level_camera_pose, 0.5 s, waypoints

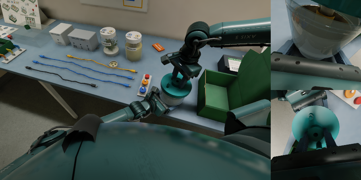R 182 409 347, 0 100 0, -42 0 91, 41. L 169 543 342, 78 37 50, 54 -1 -84, 97. Base. Head -18 54. Camera 1414, 0 80 59, 100 0 0
R545602337500600500458500591041 L542636336578537550554499416097 B500500500 E500500

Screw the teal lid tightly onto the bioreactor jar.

R546608337500600500458500591031 L542636336578538550554499416087
